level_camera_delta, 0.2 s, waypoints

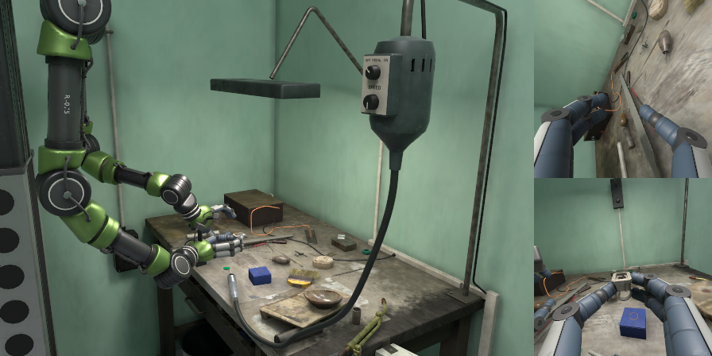R -87 501 1228, 85 -6 53, 53 1 -85, 16, tips 0 -16 144, 12 17 146, -12 17 146. L -124 517 1399, 69 39 61, -11 89 -45, 44, tips 0 31 145, 12 -30 146, -12 -30 146. Base. Camera 645, 0 25 97, 100 -1 0

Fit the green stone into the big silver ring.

R500500500500498500485t500530483i500474487m500475488 L505517495466472504501t500500500i500500500m500500500 B500500500
